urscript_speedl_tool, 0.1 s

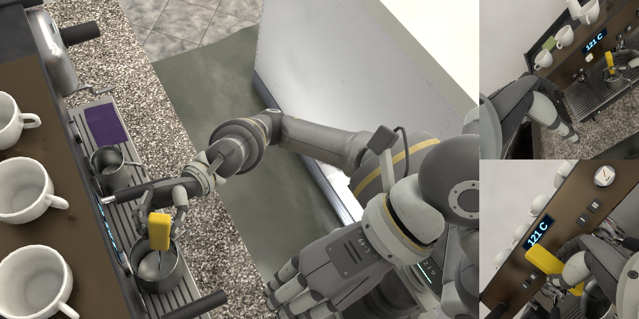R -93 631 225, -4 -18 -98, -98 -17 7, 26, tips 13 17 105, 18 56 105, 4 56 105, -11 55 102, -23 54 91. L 104 460 114, 0 100 0, 89 0 45, 81, tips 13 10 103, 18 -89 104, 3 -89 105, -11 -90 102, -24 -88 86. Camera 986, 5 87 49, 100 -6 0

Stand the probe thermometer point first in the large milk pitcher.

speedl(in_tool([0.009, -0.080, -0.049, 0.05, 0.35, -0.58]), a=5) # right
rq_move(220) # right
set_thumb([0.000, 0.000, 0.000]) # right
set_index([0.000, 0.000, 0.000]) # right
set_middle([0.000, 0.000, 0.000]) # right
set_ring([0.000, 0.000, 0.000]) # right
set_little([0.000, 0.000, 0.000]) # right
speedl(in_tool([0.000, 0.000, 0.000, 0.00, 0.00, 0.00]), a=5) # left
rq_move(0) # left
set_thumb([0.000, 0.000, 0.000]) # left
set_index([0.000, 0.000, 0.000]) # left
set_middle([0.000, 0.000, 0.000]) # left
set_ring([0.000, 0.000, 0.000]) # left
set_little([0.000, 0.000, 0.000]) # left
